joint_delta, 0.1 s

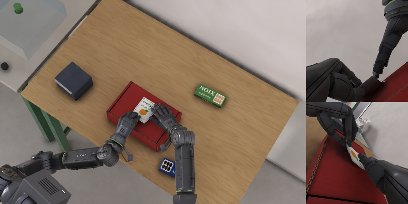R joints 66 34 -58 77 89 -59 -31, 629 -97 80, 10 19 -98, 47 86 21, 24, tips 47 87 62, 23 120 81, 3 128 86, -15 121 82, -33 103 71. L joints 30 8 -50 106 -50 -63 63, 592 0 118, 85 3 -53, -53 -5 -85, 0, tips 13 -34 104, 17 -42 105, 4 -43 105, -10 -40 101, -23 -40 92. Torso joints 635. Base. Camera -5 -433 1905, 35 21 -91, 55 -84 1

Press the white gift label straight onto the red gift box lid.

R500497498499498500502501t500500500i500500500m500500500r500500501l500500500 L499501499501500500500500t502488495i500505497m500503499r499500500l500500500 B500500500
